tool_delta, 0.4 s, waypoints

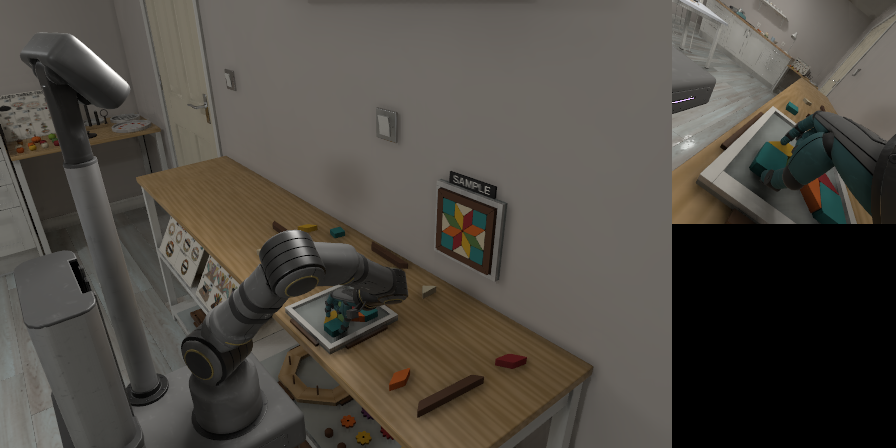R -40 728 960, -30 95 7, -55 -23 80, 28, tips 13 11 104, 12 67 105, 5 37 60. Base. Camera 764, -2 44 90, 100 5 0

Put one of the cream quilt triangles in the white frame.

R503499489500500500499t500500500i500501500m500500500
